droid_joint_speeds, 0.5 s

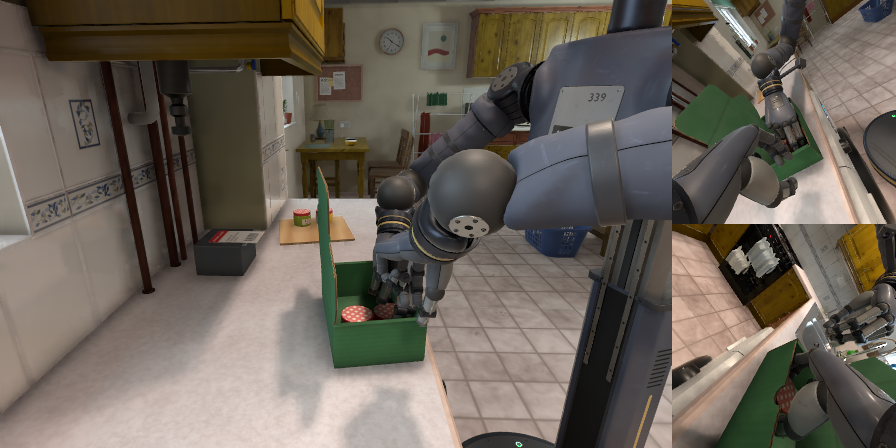R joints 37 28 -59 110 49 -56 -27, 462 22 947, 32 9 -94, 8 99 12, 59, tips 15 9 125, 24 83 126, 6 84 126, -10 40 62, -22 40 56. L joints 96 54 -111 102 -50 47 115, 476 149 1041, 0 -10 -99, 4 99 -10, 24, tips 15 -28 124, 24 -66 126, 6 -66 125, -10 -40 67, -22 -39 59. Torso joints 800. Base. Camera 680 547 1305, -22 -92 -32, -97 24 -1

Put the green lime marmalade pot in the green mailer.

[0.10, 0.00, 0.05, 0.08, 0.07, -0.13, 0.07, 0.29, 0.000, -0.009, 0.000, 0.000, 0.011, 0.000, 0.000, 0.009, 0.000, 0.001, 0.000, 0.008, -0.001, 0.000, 0.004, 0.00, 0.00, 0.00, 0.00, 0.00, 0.00, 0.00, 0.75, 0.000, 0.000, 0.000, 0.000, 0.000, 0.000, 0.000, 0.000, 0.000, 0.000, 0.000, 0.000, 0.000, 0.000, 0.000, 0.000, 0.000, 0.000, 0.000]
